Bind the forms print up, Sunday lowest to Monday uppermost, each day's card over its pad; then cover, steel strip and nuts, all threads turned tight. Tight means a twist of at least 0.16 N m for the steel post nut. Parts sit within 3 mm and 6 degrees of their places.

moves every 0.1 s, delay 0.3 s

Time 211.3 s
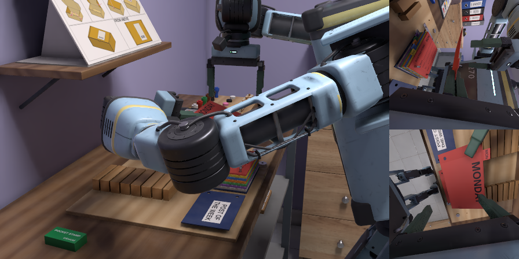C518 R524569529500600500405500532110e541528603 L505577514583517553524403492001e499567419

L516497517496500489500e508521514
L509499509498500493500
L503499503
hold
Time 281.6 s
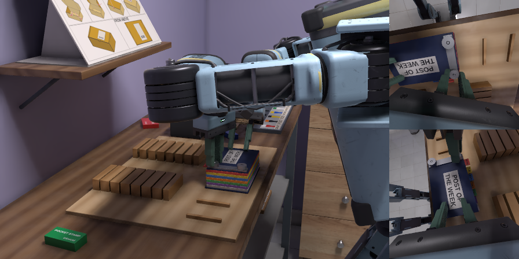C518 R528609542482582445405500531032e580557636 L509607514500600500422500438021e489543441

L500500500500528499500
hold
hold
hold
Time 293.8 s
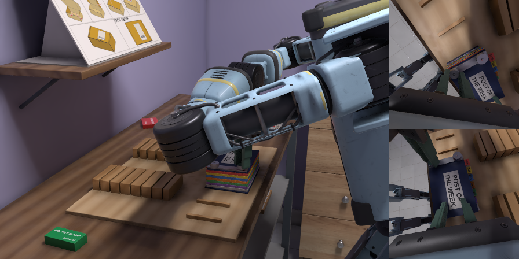C518 R528609542482582445405500531032e580557636 L526607509500600500469500595022e493563441

L500501500500554500500
L500501500501554500500
L500501500501555500500
L500501500500555500500e497489500
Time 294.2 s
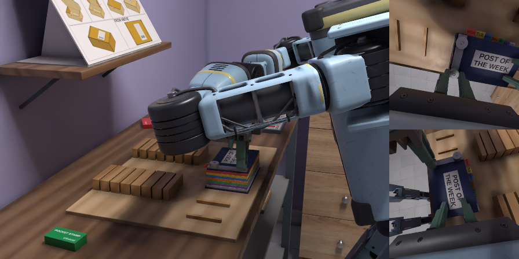C518 R528609542482582445405500531032e580557636 L526607509500600500549500587022e492557441

L500501500500554500500
L500501500500554500500
L500501500500554500500
L500501500500554500500
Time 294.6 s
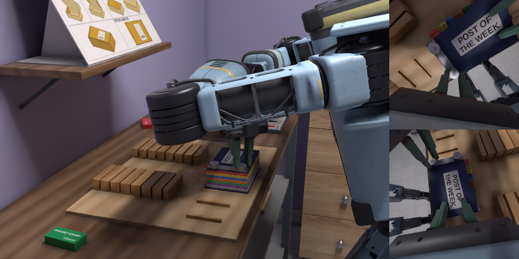C518 R528609542482582445405500531032e580557636 L526607509500600500599500513022e491553441

L500501500500555500500
L500501500500555500500e498489501
L500501500500554500500
L500501500500554500500
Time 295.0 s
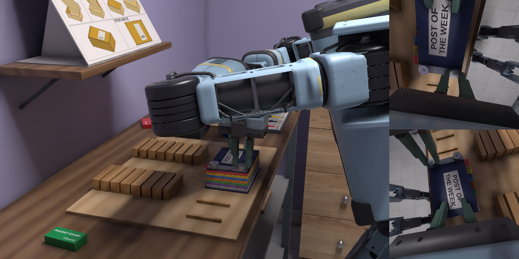C518 R528609542482582445405500531032e580557636 L526607509500600500576500436022e490550442

L500501500500555500500
L500501500500555500500
L500501500500554500500
L500501499500554500500e499491501
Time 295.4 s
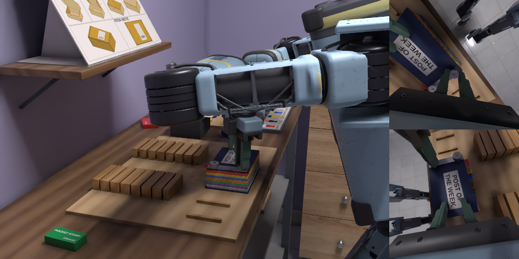C518 R528609542482582445405500531032e580557636 L526607509500600500515500401022e490546442

L500501499500554500500
L500501499500554500500
L500501499500555500500
L500501499500555500500
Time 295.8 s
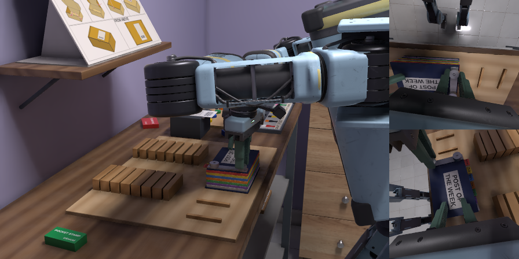C518 R528609542482582445405500531032e580557636 L526607509500600500437500422022e489542443

L500501499500553499500
L500501499500548499500e500493501
L500501499500540500500
L500501499500523500500
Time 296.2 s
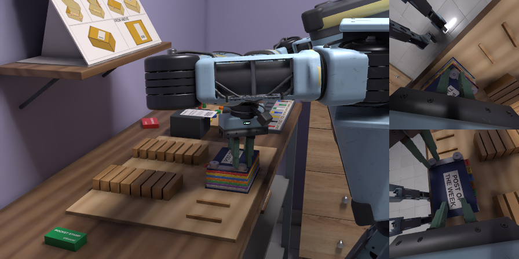C518 R528609542482582445405500531032e580557636 L526607509500600500400500493021e489540443

L500501499499508500500
hold
hold
L500501499500499500510
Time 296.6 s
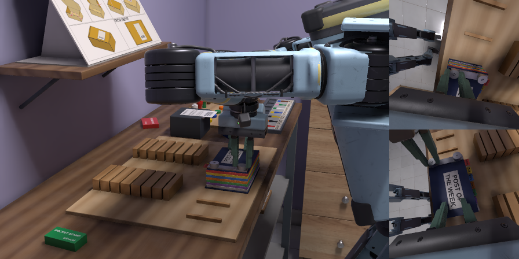C518 R528609542482582445405500531032e580557636 L526607509500600500405500531022e489538444

hold
hold
hold
L499500500500496500500
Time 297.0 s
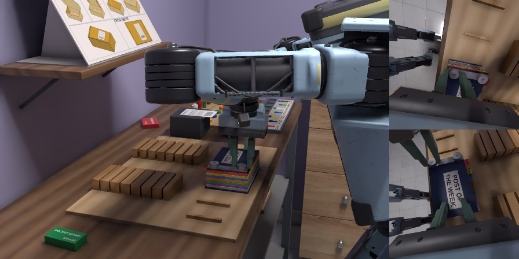C518 R528609542482582445405500531032e580557636 L526607509500600500405500531032e489538444

L499500500500477500500
L500500500500457500500
L500500501500448500500
L500500501500446500500e500504499
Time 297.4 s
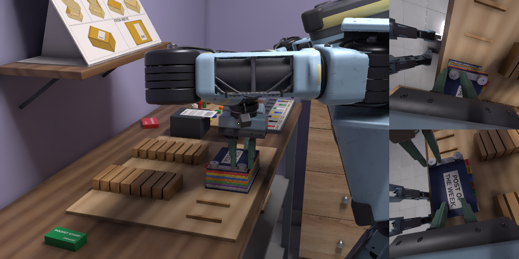C518 R528609542482582445405500531032e580557636 L526607509500600500401500516032e489539443

L500500500500446500500
L500500500500446500500
L500501500500445500500
L499500500500445500500
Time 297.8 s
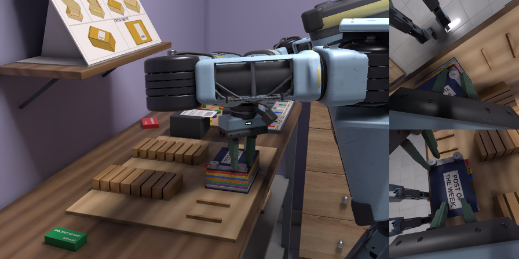C518 R528609542482582445405500531032e580557636 L526607509500600500420500440032e489541443

L500500500500446500500e500505499
L500500501500446500500
L500500500500446499500
L500500500500446499500
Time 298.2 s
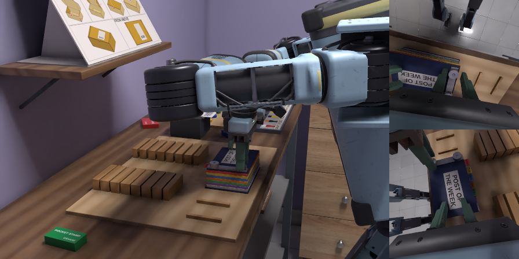C518 R528609542482582445405500531032e580557636 L526607509500600500491500400032e489545442

L500500500499446500500e501506500
L500501500499446500500
L500500501500445500500
L500500501500445500500
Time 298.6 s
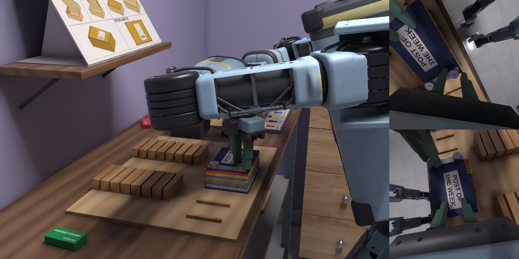C518 R528609542482582445405500531032e580557636 L526607509500600500567500426032e490548442

L499500500500446500500e501506499
L500500500500446500500
L500500500500446500500
L500500500500446500500
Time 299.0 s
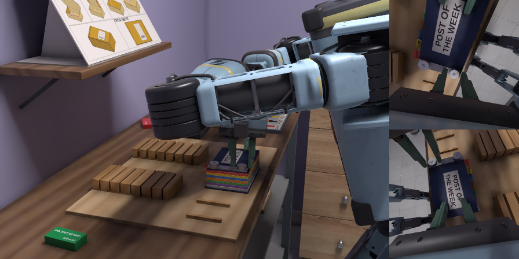C518 R528609542482582445405500531032e580557636 L526607509500600500600500499032e490552441

L500500500500446500500e502508499
L500500500500446500500
L500500501500446499500
L500501500500445499500
